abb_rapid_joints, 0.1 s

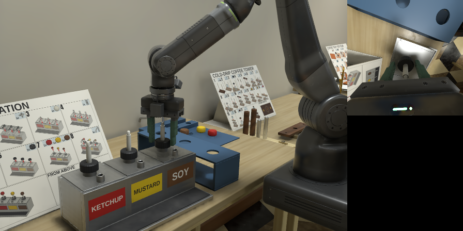R joints -50 32 95 0 53 120, 395 300 150, 0 0 -100, -94 -35 0, 54. Torso joints 438. Base. Camera -300 997 503, 66 -70 -28, -73 -69 1
MoveAbsJ [-50.3,31.9,94.9,-0.4,53.1,119.7], vmax, fine, tool0;
g_MoveTo 54.1;
Set_torso [438.2];
Set_base [0.0,0.0,0.0];

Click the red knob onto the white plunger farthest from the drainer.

MoveAbsJ [-49.1,29.0,94.1,0.1,56.7,117.8], vmax, fine, tool0;
